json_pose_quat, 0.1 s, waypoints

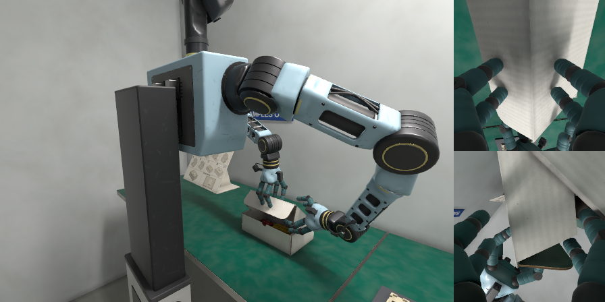R 372 -124 958, 23 94 -25, -74 1 -67, 94, tips 18 -50 131, 19 61 132, -19 49 131, -19 -49 131. L 351 -29 986, 10 0 -100, 100 0 10, 53, tips 19 34 131, 19 -35 131, -19 -34 131, -19 34 131. Base. Camera -303 -573 1337, 61 77 -19, 78 -62 -2
{"right": {"position": [0.372, -0.124, 0.958], "rotation": [0.588, -0.684, 0.397, 0.171], "gripper": 0.094, "thumb": [0.018, -0.050, 0.131], "index": [0.019, 0.061, 0.132], "middle": [-0.019, 0.049, 0.131], "ring": [-0.019, -0.049, 0.131]}, "left": {"position": [0.351, -0.029, 0.986], "rotation": [0.035, 0.706, 0.707, 0.035], "gripper": 0.053, "thumb": [0.019, 0.034, 0.131], "index": [0.019, -0.035, 0.131], "middle": [-0.019, -0.034, 0.131], "ring": [-0.019, 0.034, 0.131]}, "base": [0.000, 0.000, 0.000]}

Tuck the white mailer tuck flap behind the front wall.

{"right": {"position": [0.360, -0.173, 0.970], "rotation": [0.588, -0.686, 0.393, 0.170], "thumb": [0.018, -0.047, 0.131], "index": [0.019, 0.060, 0.130], "middle": [-0.019, 0.047, 0.131], "ring": [-0.019, -0.048, 0.131]}, "left": {"position": [0.353, -0.028, 0.985], "rotation": [0.037, 0.706, 0.706, 0.037], "gripper": 0.050, "index": [0.019, -0.032, 0.131], "middle": [-0.019, -0.033, 0.132]}}
